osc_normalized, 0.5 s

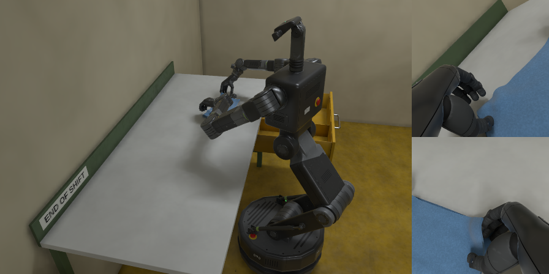R 610 -265 840, -36 45 -82, 93 27 -26, 35, tips 15 22 124, 21 72 125, 4 71 126, -12 72 121, -28 74 109. L 582 -35 835, 37 -5 -93, -92 12 -38, 35, tips 15 -22 124, 21 -72 125, 4 -72 125, -12 -72 121, -27 -74 109. Base. Camera -687 1401 1932, 56 -62 -56, -76 -65 -5

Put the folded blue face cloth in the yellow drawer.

[0.046, -0.157, 0.080, -0.119, -0.336, 0.035, 0.09, -0.001, -0.028, -0.001, 0.000, 0.029, 0.000, 0.000, 0.035, 0.000, 0.000, 0.033, 0.001, -0.001, 0.033, 0.000, 0.001, 0.002, 0.109, 0.008, 0.065, 0.000, 0.11, -0.001, 0.026, 0.001, 0.000, -0.026, 0.003, 0.000, -0.021, -0.003, 0.000, -0.033, 0.002, -0.001, -0.032, 0.000, 0.000, 0.000, 0.000]
